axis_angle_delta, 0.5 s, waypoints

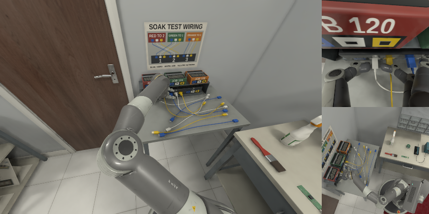R 691 413 50, 59 22 -78, 40 -92 4, 24, tips 0 -23 158, 30 123 159, 0 24 161, -30 126 156. Base. Head 17 41. Camera 37 207 558, 71 20 -67, 28 -96 1

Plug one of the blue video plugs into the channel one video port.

position: -8.0 -4.4 9.3; rotation: -0.01 -0.01 1.00 32.5; gripper: 2.1; thumb: 0.0 0.0 0.0; index: 0.0 0.3 -0.3; middle: 0.0 -0.3 -0.1; ring: 0.0 -0.1 0.1
